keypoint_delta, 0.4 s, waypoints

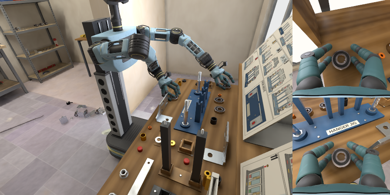R 122 515 779, 50 60 -62, -78 0 -62, 29, tips 19 -25 130, 19 21 129, -19 31 131, -19 -32 131. L 472 515 857, 54 60 -58, -73 0 -68, 43, tips 19 30 131, 19 -29 131, -19 -32 131, -19 33 131. Base. Camera 543, -5 55 83, 100 10 0

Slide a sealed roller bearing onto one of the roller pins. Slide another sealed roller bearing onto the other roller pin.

R500473501512501509489501491t500495502i500509502m500499500r500502500 L500477500496500497503500504t500501500i500499500m500503501r500497500 B500500500
